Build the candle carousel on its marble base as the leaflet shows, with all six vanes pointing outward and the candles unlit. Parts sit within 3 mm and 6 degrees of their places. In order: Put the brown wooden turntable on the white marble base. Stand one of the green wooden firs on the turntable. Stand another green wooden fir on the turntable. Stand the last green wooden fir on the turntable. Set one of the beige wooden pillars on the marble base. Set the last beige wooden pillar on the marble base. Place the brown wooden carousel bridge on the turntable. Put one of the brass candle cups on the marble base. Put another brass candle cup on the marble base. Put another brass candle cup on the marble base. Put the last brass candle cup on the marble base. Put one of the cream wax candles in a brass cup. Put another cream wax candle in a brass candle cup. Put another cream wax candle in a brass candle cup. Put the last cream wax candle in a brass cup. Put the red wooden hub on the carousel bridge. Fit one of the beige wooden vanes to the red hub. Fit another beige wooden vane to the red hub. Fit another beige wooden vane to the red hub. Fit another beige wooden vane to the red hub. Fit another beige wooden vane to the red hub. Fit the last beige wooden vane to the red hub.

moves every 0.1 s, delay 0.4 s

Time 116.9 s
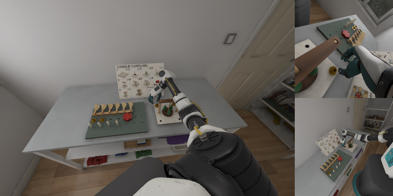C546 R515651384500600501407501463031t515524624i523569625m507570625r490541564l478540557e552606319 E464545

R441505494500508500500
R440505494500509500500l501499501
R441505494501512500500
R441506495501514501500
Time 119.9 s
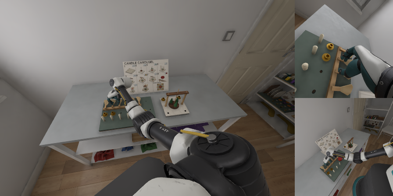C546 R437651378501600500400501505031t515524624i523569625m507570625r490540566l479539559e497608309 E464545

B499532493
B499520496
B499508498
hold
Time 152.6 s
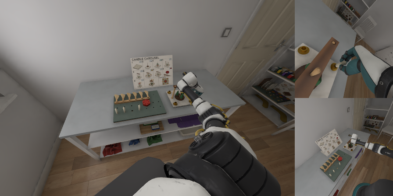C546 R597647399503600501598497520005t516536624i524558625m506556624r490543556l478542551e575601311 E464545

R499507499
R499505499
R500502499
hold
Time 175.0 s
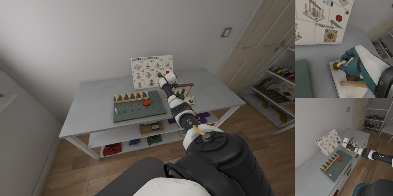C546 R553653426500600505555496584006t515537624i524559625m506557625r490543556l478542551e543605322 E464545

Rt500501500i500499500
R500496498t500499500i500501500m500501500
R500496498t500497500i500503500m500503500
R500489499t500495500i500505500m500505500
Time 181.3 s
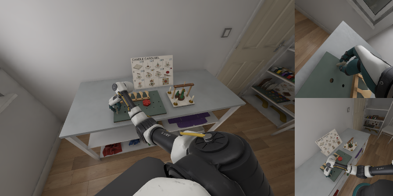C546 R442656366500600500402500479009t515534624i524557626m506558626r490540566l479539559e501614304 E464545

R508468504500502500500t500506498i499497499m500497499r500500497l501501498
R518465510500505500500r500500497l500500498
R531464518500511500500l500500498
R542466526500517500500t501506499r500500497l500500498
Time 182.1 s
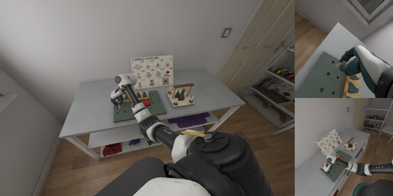C546 R449641371500600500401500488006t515535624i524556625m507557625r490540561l479540555e506614308 E464545

R555493534500523500500r499501499l500501499
R555493533500525500500
R555492532500525500500
R555492532500524500500r500501499
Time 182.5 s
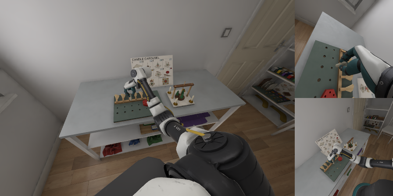C546 R469634383500600500401500513007t515535624i524556625m507557625r490541558l479540553e524612315 E464545

R555491531501521499500
R551491529501517499500
R540492524501512500500r500501499l500500499
R528494516501507500500
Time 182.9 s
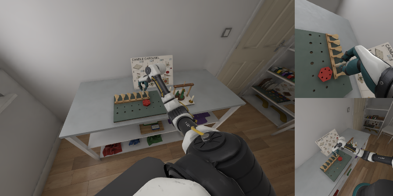C546 R495631400499600499414500550007t515535624i524556625m507557625r490542557l478542552e542608319 E464545

R514496507500503499500
R504497501
hold
hold
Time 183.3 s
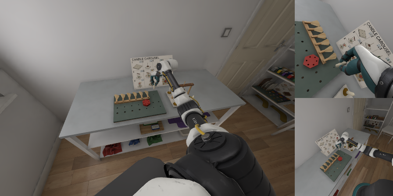C546 R516628413499600500430500571007t515535624i524556625m507557625r490542556l478542552e552601323 E464545

hold
B501499499
B505493491
B511481476
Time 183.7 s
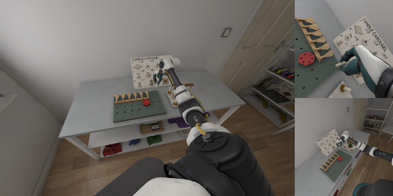C546 R520628416500600499432500573007t515535624i524556625m507557625r490543556l478542551e552599324 E464545

B519468460
B524458448
B527453443
B527453443
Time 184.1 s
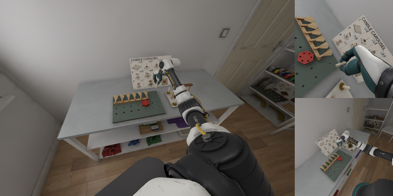C546 R520627416500600500432500573007t515535624i524556625m507557625r490543556l478542551e553599325 E464545

B524458448
B518468459
B511481475
hold
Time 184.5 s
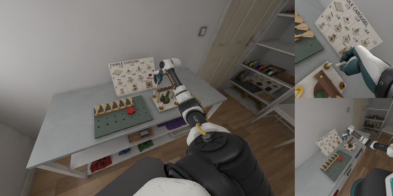C547 R521628416500600499432500573007t515535624i524556625m507557625r490543556l478542551e549599321 E464545

hold
hold
hold
hold
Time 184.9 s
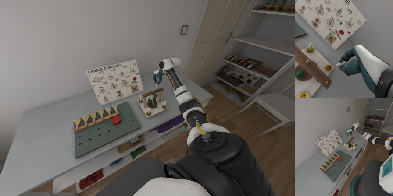C547 R519628414499600499432500573007t515535624i524556625m507557625r490543556l478542551e551599321 E464545

hold
hold
Rt502507498m499496498
hold
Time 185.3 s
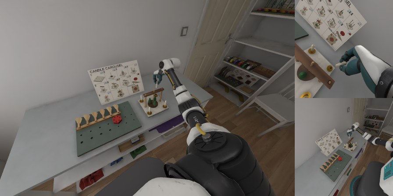C546 R520627416500600500432500573007t515535624i524556625m507557625r490543556l478542551e553599324 E464545

hold
R500509499
R499521499500500499500
R498530499500500498500
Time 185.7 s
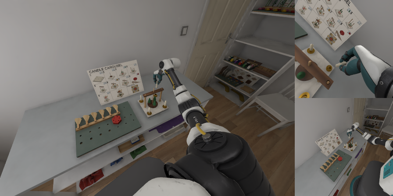C547 R520628415500600499432500573006t515535624i524556625m506557625r490543556l478542551e552599323 E464545

R498531499501500498500
R499526498
R499518498
R500509499
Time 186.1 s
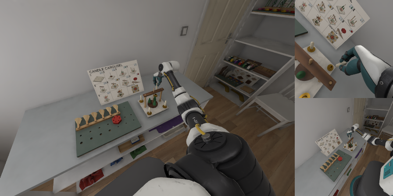C546 R520634416501600499432501573006t516535624i524556625m506557625r490543556l478542551e551601323 E464545

hold
R499499498
Rt500507498i500497499m500498499
hold
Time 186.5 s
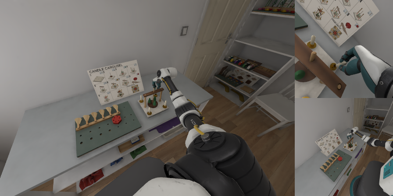C546 R520644416502600500432502573006t516535624i524556625m506557625r490543556l478542551e549604321 E464545

hold
Rm500496499
hold
hold
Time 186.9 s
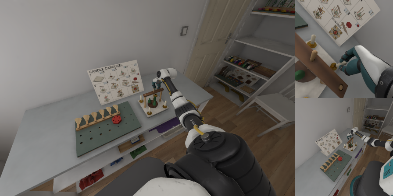C546 R520646416502600500432502573006t516535624i524556625m506557625r490543556l478542551e549604321 E464545

R500501499
R501504499500500501500
R500506498
R500506498
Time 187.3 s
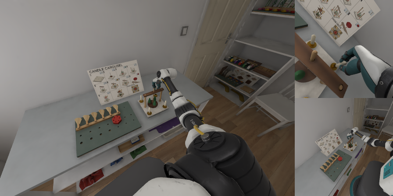C546 R520646416502600500432502573006t515536624i524556625m506557625r490543556l478542551e549604321 E464545

R499505498t500508497i499496499
R500505499m500495498
R500506499
R500505498t501508498
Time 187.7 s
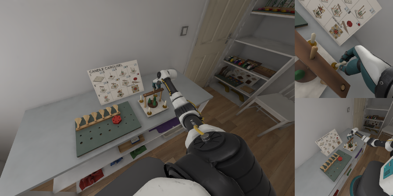C546 R520648416501600500432501573006t515536624i524556625m506557625r490543556l478542551e548605321 E464545

R500503498t501509498i499496499
R500502498
Rt501509497
hold
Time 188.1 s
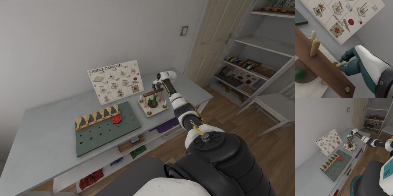C546 R520652416501600500432501573006t515536624i524556625m506557625r490543556l478542551e547605321 E464545

hold
R500498499t500505499i499498499m500497499
R500497499t500500501i500499500m500499500
Rt500498500i500502500m500502500
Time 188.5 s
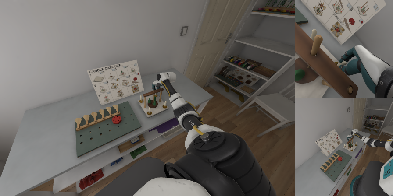C546 R520653416501600500432501573005t515536624i524556626m506557625r490543556l478542551e547606320 E464545

R500496498t500496500i500505500m500505500
R500490498t500492500i500512500m500510500r500499502l500499501
R500482498t500492500i500510500m500509500r500497503l501497503
R500475499t500496500i500506500m500505500r500498506l500499504
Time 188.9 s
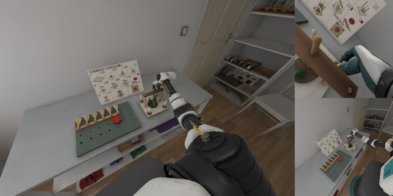C546 R520653416501600500432501573007t515534625i524556626m506557626r490543556l478542551e547605320 E464545

R497472498m500501500r500499504l501499503
R486472497500499500500i500499500l500501504
R472473496500496500500r500500502l501499504
R457473491500488500500r500500502l501499504
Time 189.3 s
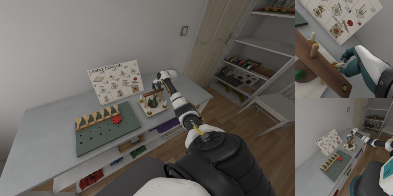C546 R520649416501600500432501573023t515528625i524566626m506566626r490542558l478540552e548605320 E464545

R451474488500481500500r500500502
R467482490500486500500r500500502l500500501
Rr500500502
Rr500500502
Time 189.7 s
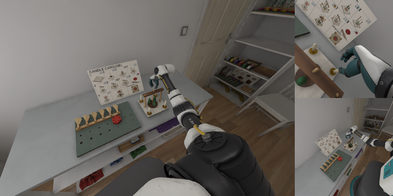C546 R514638415501600500430501571025t515527624i524566626m506567626r490540562l478540557e546603322 E464545

hold
R500498499
hold
R486497492500492500500t500489500i500512500m500511500
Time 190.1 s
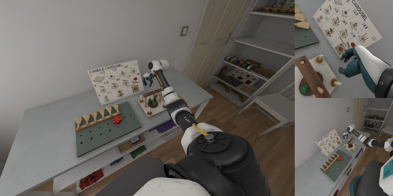C546 R501632412502600500418501557025t515527624i524566626m506567626r490540565l479539559e538602324 E464545

R464496479500479500500t500477500i500524500m500523500
R450500467500471500500t500478500m500521500
R449507460500468500500
R452511456500467501500
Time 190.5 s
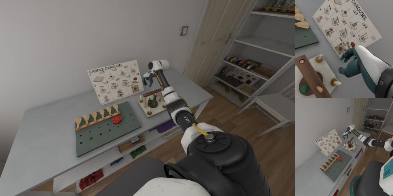C546 R500632412501600500417501556025t515527624i524566626m506567626r490540566l478539559e538602325 E464545

R457512453500468501500
R459511450499471500500
R460509449499473500500
R462508448499475500500
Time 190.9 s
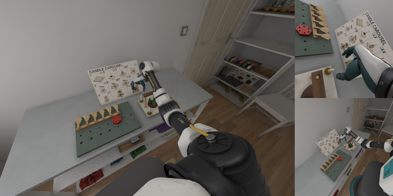C546 R480634398501600501401501516071t515504625i524590626m506589626r490540566l478539559e528604323 E464545

R464509447499476500500
R465513447500482500500
R467521449500491500500
R474527458499497500500
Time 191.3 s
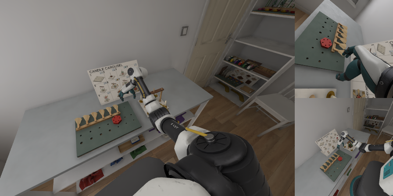C546 R463639377500600501404500473072t515503624i524590626m506590626r490540566l478539559e516609317 E464545

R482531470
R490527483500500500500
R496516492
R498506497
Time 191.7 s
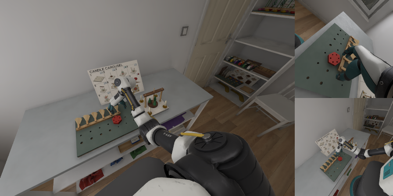C546 R448647355500600501412500453072t515503624i524590626m506590626r490540566l478539559e504616304 E464545

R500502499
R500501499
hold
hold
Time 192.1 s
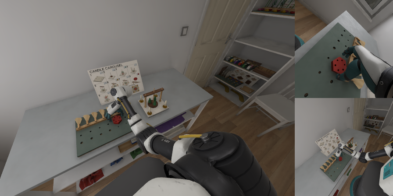C546 R444657349500600500412500453072t515503624i524590626m506590626r490540566l478539559e501621295 E464545

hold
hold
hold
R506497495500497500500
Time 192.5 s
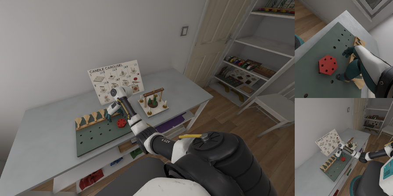C546 R444658349500600500412500453072t515503624i524590626m506590626r490540566l478539559e501621295 E464545

R512495490500494500500
R517494486500492500500
R519494484500491500500
R514498488500493500500
